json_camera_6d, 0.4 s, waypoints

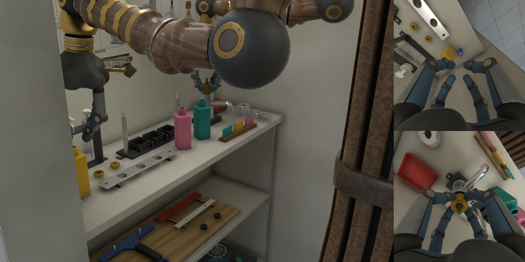R 37 -169 1401, 1 93 38, -66 29 -70, 34, tips 0 -27 178, 27 1 178, -1 27 178, -27 -1 178. L -268 -1 845, -12 93 34, 87 27 -42, 35, tips 0 27 179, 27 0 179, 0 -27 179, -27 0 179. Base. Camera 1354, -1 -93 -37
{"right": {"position": [0.037, -0.169, 1.401], "rotation": [0.754, 0.243, -0.610, -0.657, 0.289, -0.696], "gripper": 0.034, "thumb": [0.000, -0.027, 0.178], "index": [0.027, 0.001, 0.178], "middle": [-0.001, 0.027, 0.178], "ring": [-0.027, -0.001, 0.178]}, "left": {"position": [-0.268, -0.001, 0.845], "rotation": [0.483, -0.247, 0.840, 0.867, 0.269, -0.420], "gripper": 0.035, "thumb": [0.000, 0.027, 0.179], "index": [0.027, 0.000, 0.179], "middle": [0.000, -0.027, 0.179], "ring": [-0.027, 0.000, 0.179]}, "base": [0.000, 0.000, 0.000]}

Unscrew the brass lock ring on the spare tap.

{"right": {"position": [0.038, -0.170, 1.401], "rotation": [1.000, 0.000, -0.009, -0.008, 0.368, -0.930], "gripper": 0.020, "thumb": [0.000, 0.005, 0.157], "index": [-0.017, -0.002, 0.146], "middle": [0.000, -0.016, 0.147], "ring": [0.018, 0.000, 0.146]}, "left": {"position": [-0.268, -0.001, 0.845], "rotation": [0.483, -0.246, 0.840, 0.867, 0.269, -0.420], "gripper": 0.035, "thumb": [0.000, 0.027, 0.180], "index": [0.027, 0.000, 0.179], "middle": [0.000, -0.028, 0.179], "ring": [-0.028, 0.000, 0.179]}, "base": [0.000, 0.000, 0.000]}
